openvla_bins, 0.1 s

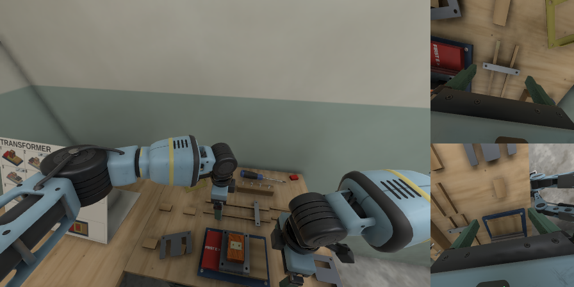R 174 299 409, -3 78 62, -15 61 -77, 106. L 18 206 555, -1 78 62, 16 -61 77, 106. Head 0 38. Camera 565, 0 -79 -62

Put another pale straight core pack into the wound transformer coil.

145 132 125 130 126 133 246 128 128 128 128 128 128 247 128 128
